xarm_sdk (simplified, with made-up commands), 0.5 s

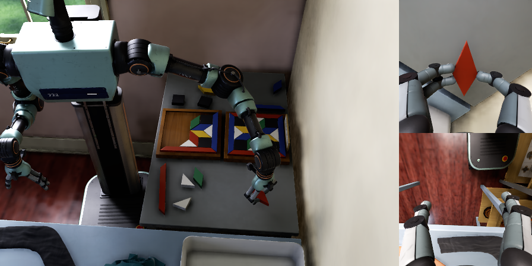R 261 -244 50, 0 0 -100, 0 100 0, 126, tips 0 -75 146, 12 74 147, -12 74 147. L 347 660 56, 0 0 -100, -55 83 0, 34, tips 0 27 129, 12 -25 131, -12 -23 130. Base. Camera 1190 419 1402, -66 1 -75, 3 100 -1
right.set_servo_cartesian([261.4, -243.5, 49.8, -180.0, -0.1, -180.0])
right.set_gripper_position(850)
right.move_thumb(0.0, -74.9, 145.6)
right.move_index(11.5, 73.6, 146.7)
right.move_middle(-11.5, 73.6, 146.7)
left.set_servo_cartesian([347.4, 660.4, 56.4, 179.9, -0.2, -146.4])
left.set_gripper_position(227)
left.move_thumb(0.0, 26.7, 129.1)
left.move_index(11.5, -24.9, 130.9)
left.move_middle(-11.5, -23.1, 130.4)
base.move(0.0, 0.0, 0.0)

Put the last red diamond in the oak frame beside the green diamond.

right.set_servo_cartesian([261.7, -243.4, 49.8, -180.0, -0.1, -180.0])
left.set_servo_cartesian([364.0, 584.2, 58.3, 179.8, 0.0, -108.9])
left.set_gripper_position(126)
left.move_thumb(0.0, 21.4, 127.7)
left.move_index(11.5, -19.5, 129.3)
left.move_middle(-11.5, -19.2, 129.4)
